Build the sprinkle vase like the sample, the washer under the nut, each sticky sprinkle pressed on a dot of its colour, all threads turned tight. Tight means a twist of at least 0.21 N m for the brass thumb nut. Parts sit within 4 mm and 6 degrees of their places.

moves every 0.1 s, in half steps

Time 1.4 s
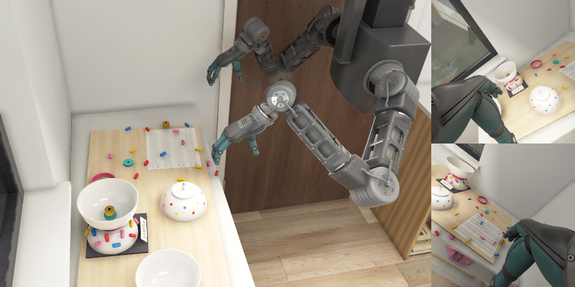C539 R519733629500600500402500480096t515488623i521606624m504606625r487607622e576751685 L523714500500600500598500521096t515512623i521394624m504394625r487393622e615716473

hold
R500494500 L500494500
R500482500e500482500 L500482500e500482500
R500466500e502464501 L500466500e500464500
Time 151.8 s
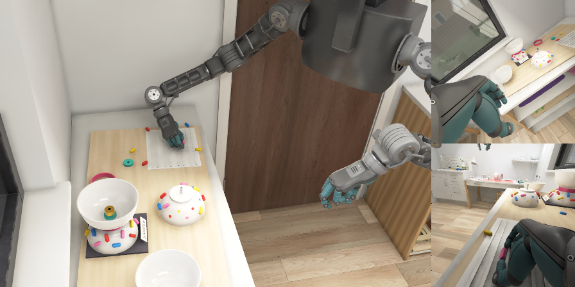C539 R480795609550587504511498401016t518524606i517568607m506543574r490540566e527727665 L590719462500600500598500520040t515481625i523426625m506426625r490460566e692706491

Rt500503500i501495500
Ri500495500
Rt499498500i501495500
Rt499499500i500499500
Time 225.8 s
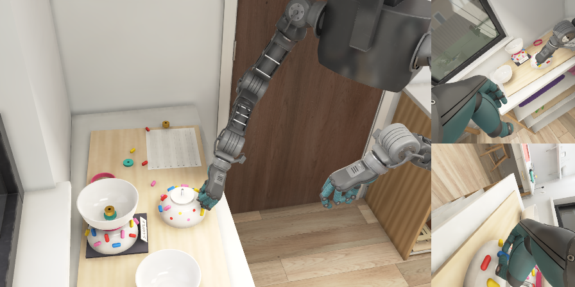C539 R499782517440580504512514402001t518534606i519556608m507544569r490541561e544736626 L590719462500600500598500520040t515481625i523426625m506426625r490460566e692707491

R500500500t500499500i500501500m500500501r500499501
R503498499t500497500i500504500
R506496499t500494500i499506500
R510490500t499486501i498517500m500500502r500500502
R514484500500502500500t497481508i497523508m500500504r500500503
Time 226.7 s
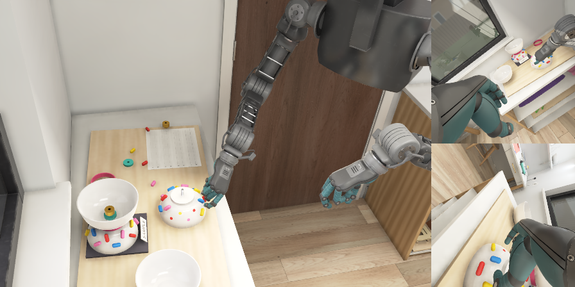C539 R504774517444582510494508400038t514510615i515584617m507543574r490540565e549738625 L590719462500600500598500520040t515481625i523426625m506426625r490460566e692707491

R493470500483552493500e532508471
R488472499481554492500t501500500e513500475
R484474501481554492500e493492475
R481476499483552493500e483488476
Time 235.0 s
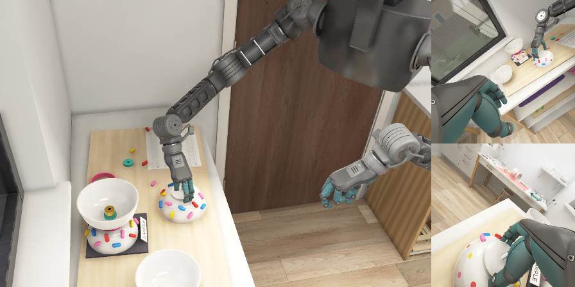C539 R484775524499600501547501412071t516502625i523588625m506589626r490543556e520713615 L590719462500600500598500520040t515481625i523426625m506426625r490460566e692708491

R500498500498430499500
R501498498498452499500
R501498498500478500500t496527498i500487500m501488498r500501500
hold
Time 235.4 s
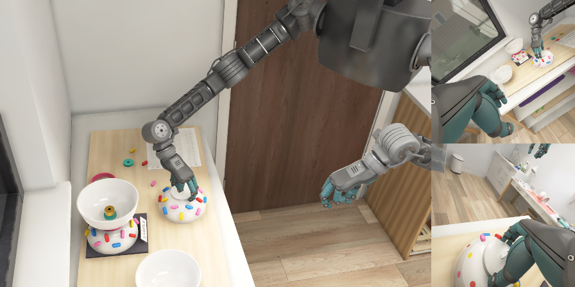C539 R484775524499600500574501433071t516502625i524588625m506588626r490543556e521705601 L590719462500600500598500520040t515481625i523426625m506426625r490460566e692707491

hold
Rt497525498
R500496500t499512500i499494500m500494499
Rt501500500i499500500m499500500
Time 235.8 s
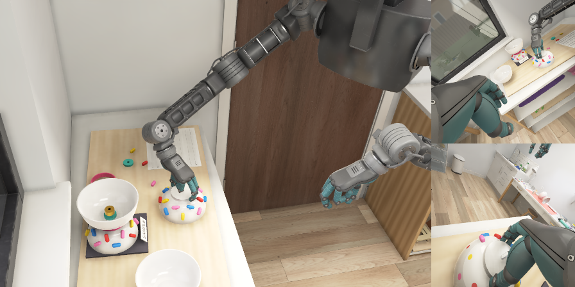C539 R484775524499600500575501434071t514502625i524588626m507589626r490543556e521705601 L590719462500600500598500520040t515481625i523426625m506426625r490460566e692708491

R500494500t502498500i500503500m500502500
R498490499t501496500i500504500m500504500
R499480502t501491500i500510501m500512500r500499503
R501468503i500509500r500497506
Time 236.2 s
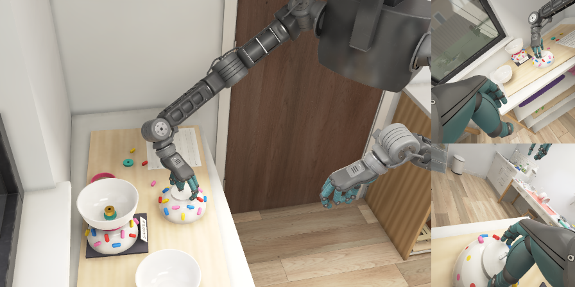C539 R484773524499600500575501434079t515498625i524592626m506593626r490543556e520705602 L590719462500600500598500520040t515481625i523426625m506426625r490460566e692707491

R501456503t500496500i500506500m500506500r500497507
R499450502r500498506
R498466499i500503499r500500504
hold
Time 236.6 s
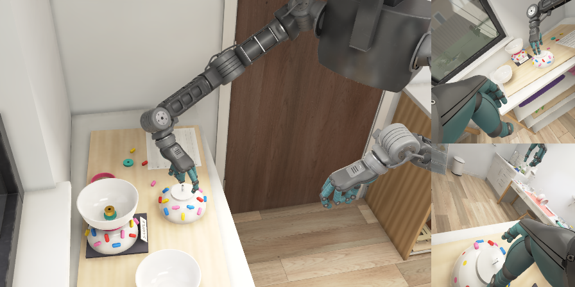C539 R484763524499600500575501434093t515492624i524599626m506601626r490540564e518704606 L590719462500600500598500520040t515481625i523426625m506426625r490460566e692708491

hold
Rr500500501
hold
Rt500499500i499504499m500494499
Rt500498499i496505498m499471493
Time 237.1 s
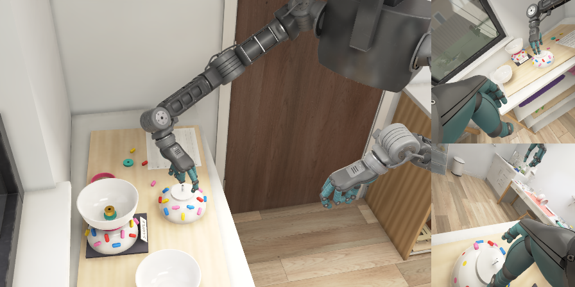C539 R484763524500600500575500434091t515492624i523600626m506597625r490540566e518704606 L590719462500600500598500520040t515481625i523426625m506426625r490460566e692708491

Rt500497499i494506498m499449472
Rt500497499i493505498m500454457
Rt500497499m502475462
Rm501493480
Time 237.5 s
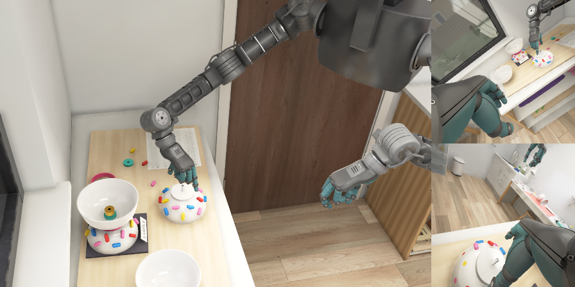C539 R484763524500600500575500434071t515488623i515605624m506545581r490540566e518704606 L590719462500600500598500520040t515481625i523426625m506426625r490460566e692708491

Rm500498493
Rm500499495
Rm500500496
Re506506495
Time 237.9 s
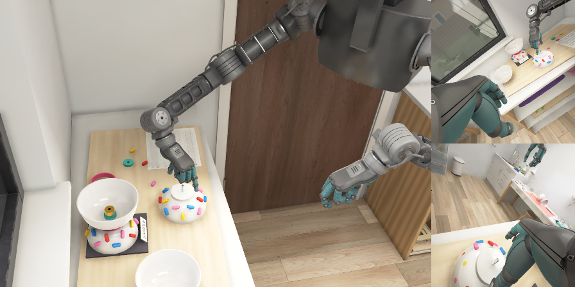C539 R484763524499600500575501434072t515488623i515605624m506544575r490540566e518704606 L590719462500600500598500520040t515481625i523426625m506426625r490460566e692708491

R499500502e515514489
Re519518486
R500500500e519516484
Re519514484
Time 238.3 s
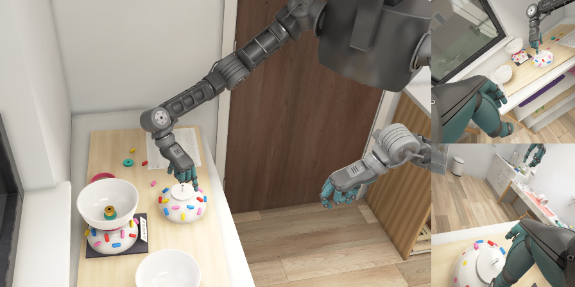C539 R484763524500600500575500434072t515488623i515605624m506544574r490540566e522707603 L590719462500600500598500520040t515481625i523426625m506426625r490460566e692707491

R497500501e520512482
Re520512482
R499500502e520510482
Re521508480
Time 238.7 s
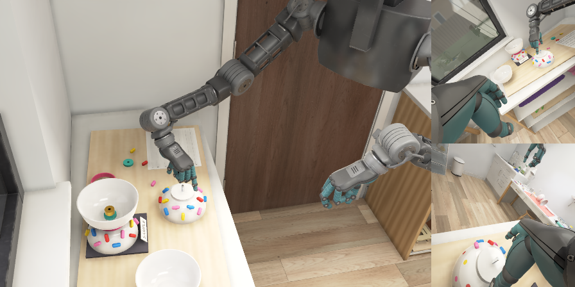C539 R484763524500600500575500434072t515488623i515605624m506544574r490540566e526710599 L590719462500600500598500520040t515481625i523426625m506426625r490460566e692708491

hold
hold
hold
hold
hold
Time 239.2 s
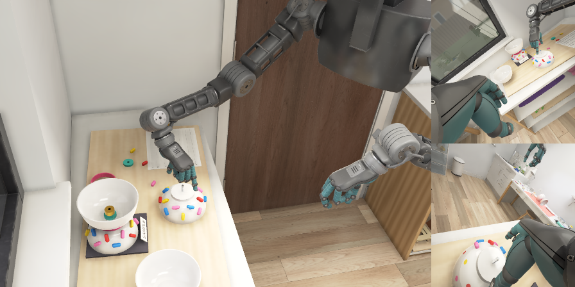C539 R484763524500600500575500434072t515488623i515605624m506544574r490540566e528710598 L590719462500600500598500520040t515481625i523426625m506426625r490460566e692708491

R496480509500506500500t500515502i500491502
R489460526500514500500t500517500i500489502
R479462556499530497500t500515497i500487500
R469472583499544494500t500510491i500489494e516558569
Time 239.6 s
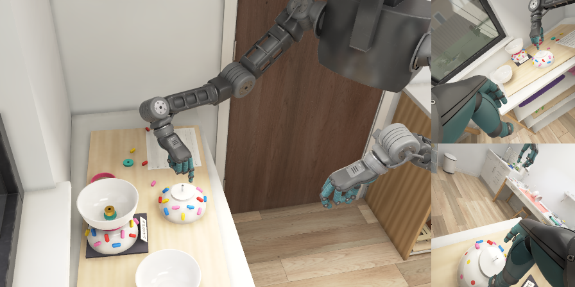C539 R481757530500600500567500426049t515504623i515593626m506544574r490540566e528716604 L590719462500600500598500520040t515481625i523426625m506426625r490460566e692708491

R463488603499552494500t501511484i500489488e522558578
R458500610499554494500t501510486i501489483e525552580
R457510611499554494500t501511491i501490488
R456516613499554494500t500510497i501490494
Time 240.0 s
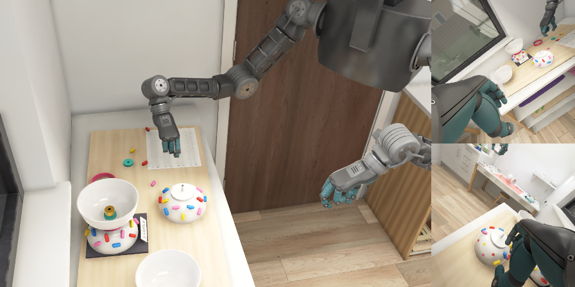C539 R473756553504600498533496406028t517517607i516577609m506544574r490540566e533728621 L590719462500600500598500520040t515481625i523426625m506426625r490460566e692708491

R455520615501554496500t501511499i501490499
R456524618501554496500t499499499i500499499
R456526618498554496500t500503498i501496498m500500498r500500498
R456530618498554496500t500503500i500496500m501500500r500500501
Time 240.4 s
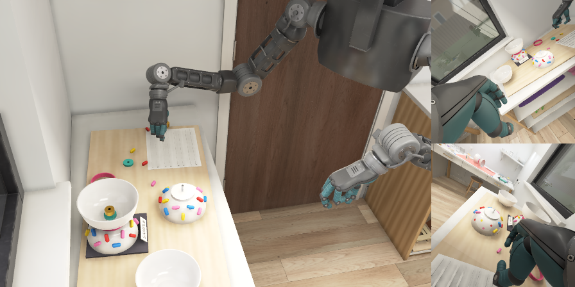C539 R463761578506600494492495400018t516524606i517570607m506544574r490540565e540734636 L590719462500600500598500520040t515481625i523426625m506426625r490460566e692708491

R456534618501554496500t500499500i501494499m500500499r500500499e530516538
R455536615501554496500t500500501i500498501m500500501r500500501
R456540613499554497500t500502500i500498500
R457542611499554497500t501509498i501494498m500500498r500500498
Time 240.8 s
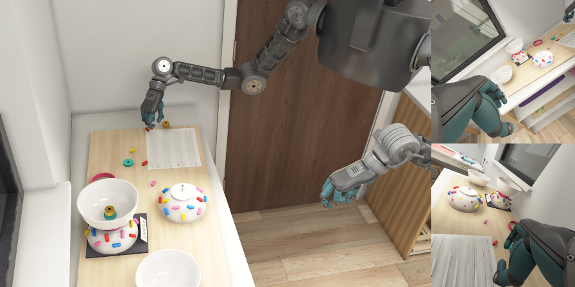C539 R453769603507599491452495412013t517526606i517566607m506544574r490540566e546737644 L590719462500600500598500520040t515481625i523426625m506426625r490460566e692707491

R460546608499554494500t500501500i500498500m500500501r500500501
R461550602499554494500t501505499i501495499m500500498r500500499
R465558593501554496500t500498501i499504502m500500502r500500501
R470562579499550497500m500500501
